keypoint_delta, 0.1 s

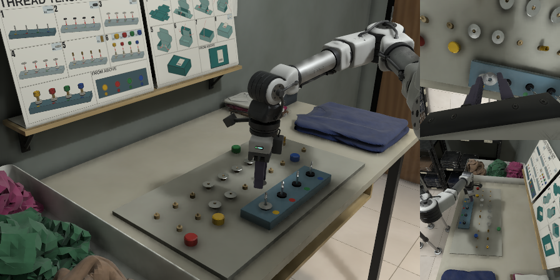R 121 498 901, -1 100 0, 26 0 97, 31. Base. Camera 597, 0 40 92, 100 0 0

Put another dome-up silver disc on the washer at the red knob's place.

R540498517501500508501500496
